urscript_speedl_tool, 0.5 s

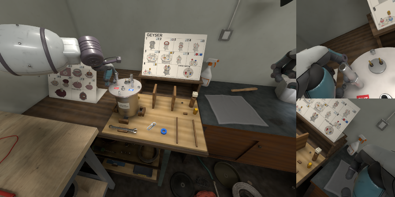R 472 212 329, -1 100 0, -1 0 100, 11, tips 24 36 133, 26 80 136, 9 54 93. L -215 356 559, 0 100 0, 16 0 -99, 0, tips 11 -46 133, 39 -69 135, 9 -55 88. Base. Head 11 40. Camera 583, 0 64 77, 100 0 0

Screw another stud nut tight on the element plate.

speedl(in_tool([0.000, 0.000, 0.000, 0.00, 0.00, 0.00]), a=5) # right
rq_move(231) # right
set_thumb([0.000, 0.000, 0.000]) # right
set_index([0.000, 0.000, 0.000]) # right
set_middle([0.000, 0.000, 0.000]) # right
speedl(in_tool([0.000, 0.000, 0.000, 0.00, 0.00, 0.00]), a=5) # left
rq_move(249) # left
set_thumb([0.028, 0.005, -0.001]) # left
set_index([-0.023, -0.005, -0.001]) # left
set_middle([0.000, 0.000, 0.000]) # left
set_base([0.000, 0.000, 0.000])
set_head([0.00, 0.00])
